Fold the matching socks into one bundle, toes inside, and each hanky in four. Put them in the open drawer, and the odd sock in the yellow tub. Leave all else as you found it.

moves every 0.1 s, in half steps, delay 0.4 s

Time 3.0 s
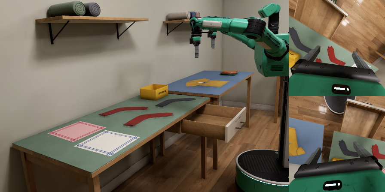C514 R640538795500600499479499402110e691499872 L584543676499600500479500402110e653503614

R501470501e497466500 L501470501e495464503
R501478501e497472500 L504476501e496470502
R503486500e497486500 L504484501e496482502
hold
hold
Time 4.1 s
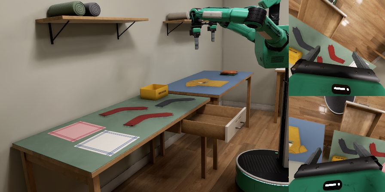C514 R640526795500600499479499402110e691485873 L584530676499600500479500402110e653489614

R516496428462516477500e478524494 L484574536500530500470
R517488424460518475500e478524494 L481594545500538500500e462526530
R516480423460520472500e476530494 L479608551500544500500e457532536
R513472423459522468500e476532494 L477612552500546503500e453540541
R510462420455526463500e476536494 L477614552501546501500e452546545
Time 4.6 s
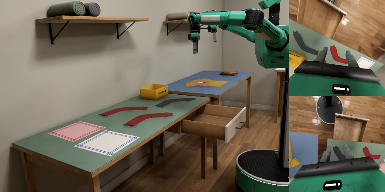C514 R643526783511597477470482407040e688489872 L581540680500600500466500406052e651491615

R503450419454530459500e474540493 L477614552500546500500e453546552
R493440421453534453500e473544492 L476612554501546501500e455550556
R479430425452538446500e474546490 L476614554501548501500e454560558
R462424431451540440500e474546490 L477614552501546501500e457562563
R442424442452542433500e474548487 L477612552500546500500e460564569
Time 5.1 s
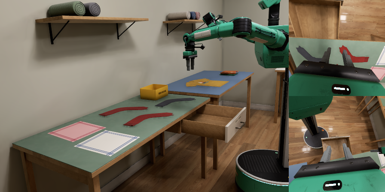C514 R646519761529573438442462428040e682496871 L574571694500600500430500428040e639501625

R421428453455546430500 L475612552499546501500e466570571
R399446469459550431500 L475612552500546503500e469572577
R383466481464552433500 L479604548501542501500e477572574
R368490495469552435500 L484582539501534501500e484564563
R356512505474554439500 L486560528501526501500e489546554
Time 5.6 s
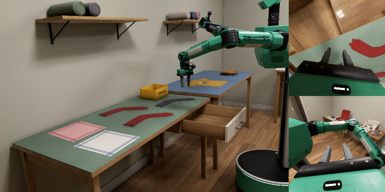C514 R634500743526521406406485471040e675507868 L567603708501600500406500466040e628516641

R355534518476558443500 L491540519500518503500e492534542
R354550531477560445500 L495526514500512503500
R360564546476558446500 L499512507500506500500
R366574557474560448500
R375588568473560449500
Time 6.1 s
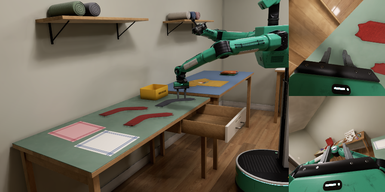C514 R598496740479489403411542515040e670515864 L562627719500600500400500499040e622533658

R389598576472560451500
R407606583470560452500
R423612586471560455500 L503498500
R440620588468560455500
R459628584466558454500
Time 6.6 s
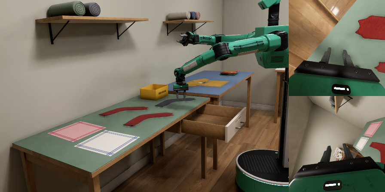C514 R561517755427493432459584535040e666526860 L561630721500600500400500503040e622536661

R480638579465556450500
R500644569462554447500
R520652558461552444500
R541652542463548443500
R558646528465546440500e503544473
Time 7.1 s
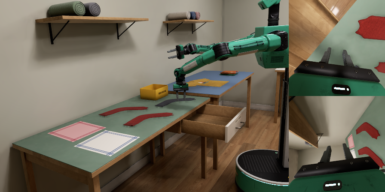C514 R543551778404519479517598513040e664547854 L561630721500600500400500503040e622536661

R570638517468542439500e501536474
R580624507473538443500e503536476
R586610499476536446500e506538476
R587594492479532449500e506534476
R589580488483528450500
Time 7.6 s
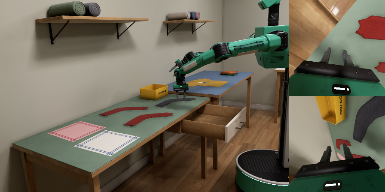C514 R553593791425566505560570462040e666562847 L561630721500600500400500503040e622536661

R587566487486526453500
R586558485488524457500
R584548481489520458500
R577536483492516461500
R548520489496510475500
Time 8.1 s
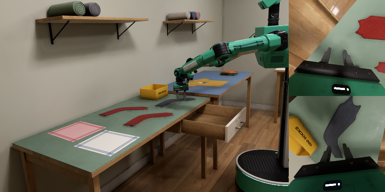C514 R576620789469595505568526431040e668572842 L561630721500600500400500503040e622536661

R515504498
hold
hold
hold
hold
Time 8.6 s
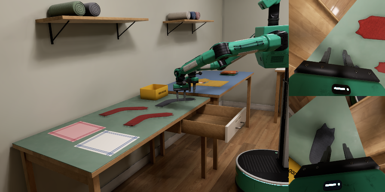C514 R594631785500600500560500420040e670579838 L561630721500600500400500503040e622536661

R503498500 L503496500
L506494500
R504498501
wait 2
L501498501
B500501499
B501505497
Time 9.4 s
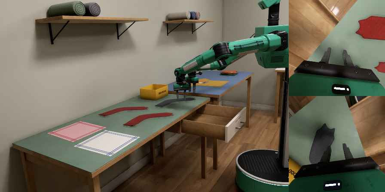C514 R594630785500600500561500420040e670579838 L561630721500600500400500503040e622535661

B503511494
B505517491
B507523487
B508528484
B509533482
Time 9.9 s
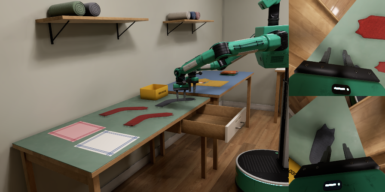C514 R594630785500600500560500420040e670579838 L561629721500600500400500504040e622535660

B511538479
B512542475
B514546473
R501498499 B515551471
B516555469
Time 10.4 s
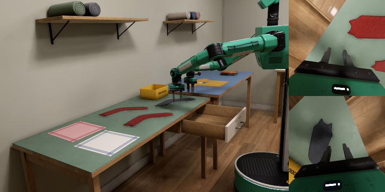C514 R589630781500600500555500417040e669579830 L553630718500600500400500509040e611535655

B517558467
B518561466
B519564464
B520565463
B521566462
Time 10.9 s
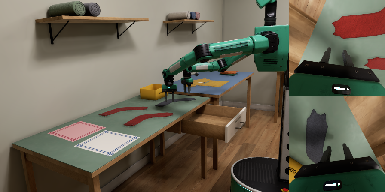C514 R581630773500600500546500411040e666579814 L537630715500600500402500520040e589535646

B521568461
B521568460
B521569460
B521569461
B520568462
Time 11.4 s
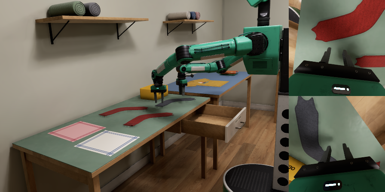C514 R568630765500600500532500405040e658579793 L517630714500600500406500534040e559536638

B520567462
B520565462
B520563464
B518560466
B517558467
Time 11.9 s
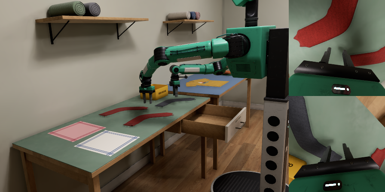C514 R554630758500600500518500402040e647579772 L495630715500600500412500548040e526535634

B516555468
B515551471
B514546474
B513542476
B511538478
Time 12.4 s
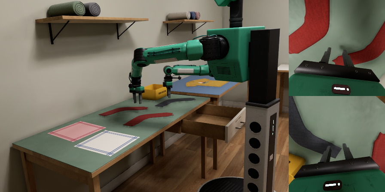C514 R541630754500600500504500400040e635579755 L477630719500600500420500560040e495535635

B509533481
B508527484
B506522488
B504517491
B503511494
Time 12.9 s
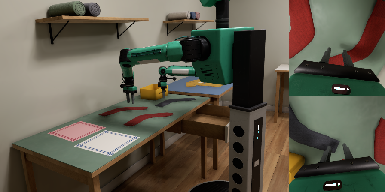C514 R531631752500600500495500400040e624579744 L464630724500600500426500567040e473535639

B502505497
B503505499
B508514500
B515527500
B521538500
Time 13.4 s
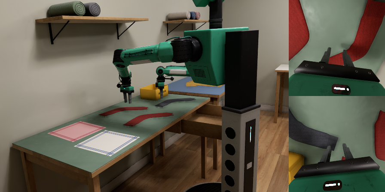C514 R527630752500600500491500400040e619579740 L459630726500600500428500570040e464535641

L488506495501500499500 B525546500
B527550500
B527549499
B525545499
L507494498 B521537500
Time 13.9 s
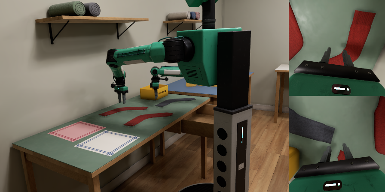C514 R512630750500600500491500400040e606579738 L444630725500600500428500570040e451536640

B515527501
B508515500
hold
hold
hold
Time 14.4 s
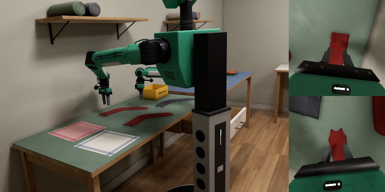C514 R484630747501600500491500400040e578579735 L416630722500600500428500570040e422535636

hold
hold
hold
hold
hold
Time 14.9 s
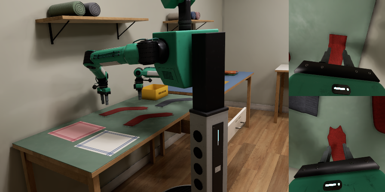C514 R483630747500600500491500400040e575579734 L415629721500600500429500570040e418535636

hold
hold
R506516500 L500516497
R514546499500502500500 L500548494500498500500
R518562500500504500500 L500564494500496500500
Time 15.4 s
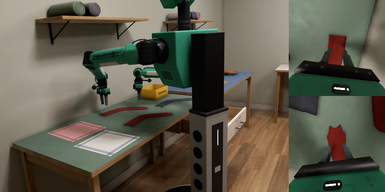C514 R482630747500600500491500400040e574579734 L414630721500600500428500570040e418535636

R517560502 L500560497500496500500
R513550501500502500500 L501550496
R508536500501502501500 L503540494500498500500
R504524498501502501500 L501524496
R501512499 L501510499
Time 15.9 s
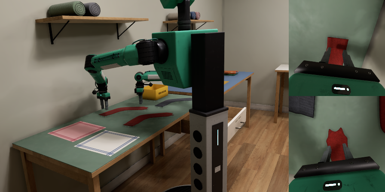C514 R485641747501600500489500401040e576582733 L414640721500600500427500568040e420541637

R501504499 L503506500
R501504499 L503504500
R501504499 L501502499
R501504499 L501504499
R501504499
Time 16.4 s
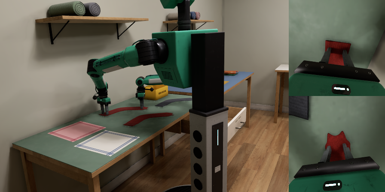C514 R486649747500600500488500401040e577586730 L413649720501600500426501568040e422548638

R501504499
R501504499
hold
hold
R501504499500500500490 L503502497500500500490
R501504499500500500490 L503502497500500500490
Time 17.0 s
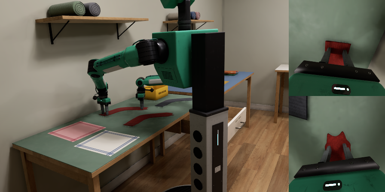C514 R486650747500600500488500401040e577586730 L413649720500600500426500568040e423549639

R503504500500500500490 L501504499500500500490
R503504500500500500490 L501502499499500501490
R503504500500500500490 L503502497499500501490
R501504499500500500490 L503504497500500500490
R501504499500500500494 L501502499500500500492
R501504499500500500495 L501502499499500499495
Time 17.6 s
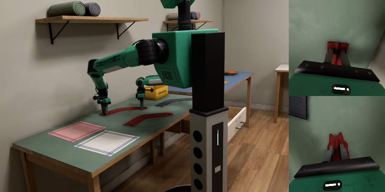C514 R486650747500600500488500401020e577586730 L413649721500600501426500568020e423549639

hold
L503502497500500500500
hold
hold
hold
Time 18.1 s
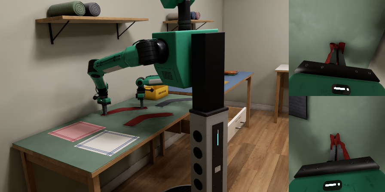C514 R486650747500600500488500401004e577586730 L414649721500600500426500567004e423549639

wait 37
R504502498 L503500497
R509488492500498500500 L512486487500498500500
R517468483500494500500 L524466476500496500500
R527442476500492500500 L535440464500494500500
R531426471500490500500 L544422456500492500500e467440465
R532420470499488499500 L547418453499492501500
R535418470499488499500 L548418452499490501500
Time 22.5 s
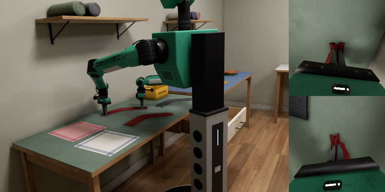C514 R486649747500600500488500401004e578586730 L415648720500600500426500567004e422548637

R540424464499488499500 L551426446499490499500
R549430458500486500500 L558434442499490499500e479454460
R553448453500488500500e519494506 L560452439500492500500e487464467
R554468452499490499500e539486513 L563470438500492500500e488478471
R542486462497492500500e532478518 L563488438499492499500e492490476
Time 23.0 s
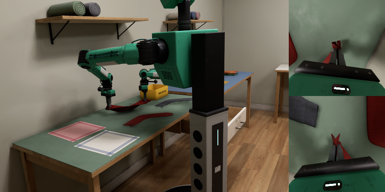C514 R494630739500600500498500400004e587583735 L426629708499600500421499561004e412532626

R527496479e519482515 L559496440499492499500e493496481
R530506473499496499500e521496503 L556506443499494499500e495502485
R540512458499492499500e531508495 L555514442500494500500
R547524451500494500500e535516491 L551524443
R544536451 L545534446497498500500
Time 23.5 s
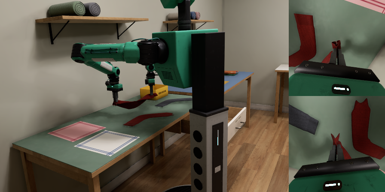C514 R507618728500600500508500400004e597579739 L442618692500600501416499555004e408523615

R536546454500498500500 L537544453
R532552456 L532552456500498500500
R530556457 L529556456
R529556459 L529556456
R529556456 L529556456e504536504
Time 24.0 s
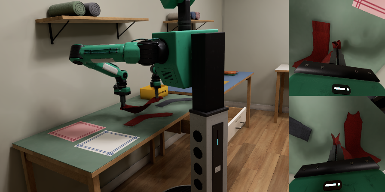C514 R517623717500600500512500401004e606582738 L456623677500600500414500551004e407525611

R527556457 L529554459e506536505
R525548463 L525548463e506536503
R520538472 L520538472e504530501
R512522484 L512520484
R505506494
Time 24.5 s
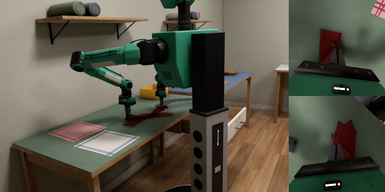C514 R525639706500600500513500401004e613589732 L464639665500600500413500550004e407535610

hold
hold
L501500499
R501498499500500500540 L501500499500500500540
R501498499500500500540
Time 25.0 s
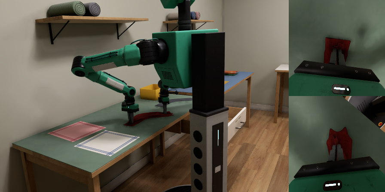C514 R529647700500600500513500401004e617592729 L468647659500600500413500550004e408541611

R500498500500500500540
R500498500500500500525
hold
hold
R501494499 L501492499
R500474497 L501468499
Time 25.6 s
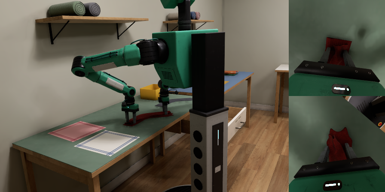C514 R529647700500600500513500401060e617592729 L468648659500600500413500550044e408542610

R497454497 L501444499
R484448497500502500500 L497432497
R473452494500508500500 L490428493e487448475
R471468496500526500500 L474432484500502500500
R474484496500542500500 L452442473
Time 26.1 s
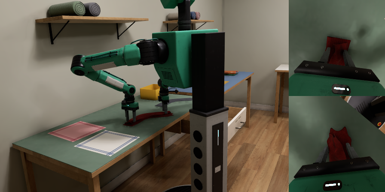C514 R529644699500600500513500401060e616592729 L468643659500600500413500550044e407540610

R471492493500546500500 L425456457500502500500e484478386
R467494492500548500500 L405466447500504500500e489492362
R460496494500548500500 L395470441500504500500e501488364
R457496494500548500500 L393470442500504500500
R457498494501548501500e451514486 L395470444500504500500e520502376
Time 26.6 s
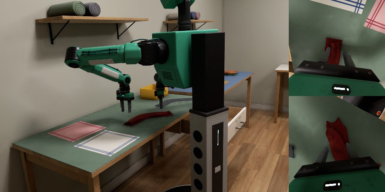C514 R522635699500600499490499401060e609593729 L460626655500600500414500551044e404527598

R457500494503548500500e451504501 L396472445499504501500
R457496494500548500500e450500496 L395470444499504501500
R457494494500546500500e454496494 L401470446500504500500
R459498495500548500500e456494495 L412474451500504500500
R459496495501546501500e457502488 L428478460
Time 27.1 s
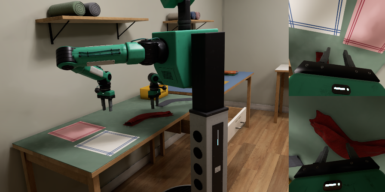C514 R510634697500600500446500416060e598598723 L430618639500600500416500554044e405525560

R461496495501542501500e461508481 L449484473499502501500
R469498496499536501500e467500489 L469488483
R484498497499520501500e482494500 L487492494
hold
R503498500
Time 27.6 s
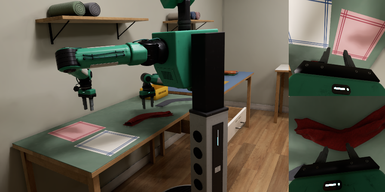C514 R498634695501600500415500447060e585598722 L405611626501600500418500557044e413526538

hold
hold
hold
hold
L503498500
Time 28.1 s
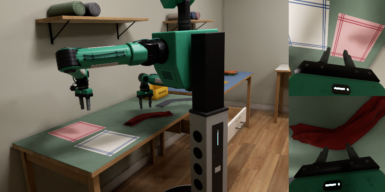C514 R494634695500600499409500459060e581598721 L402610624500600500418500557044e414526536

hold
L503498500
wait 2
R503516500500502500500
R504544498501504501500
R506558500501506501500
R504554501
R503542500500502500500
R501532499500502500500
R501520499501502501500
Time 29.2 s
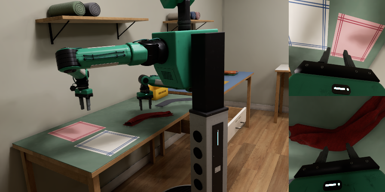C514 R494638695500600500408500460060e582599719 L402610625500600500418500557044e414526537

R503510500
hold
R503504500
hold
hold
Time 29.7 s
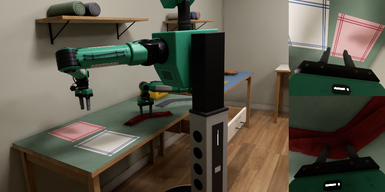C514 R494649695500600500407500463060e584602716 L402610625500600500418500557044e414526537

hold
R503504500500500500490
R503504500500500500490
R503504500500500500490
R504502498500500500490
R504504498500500500490
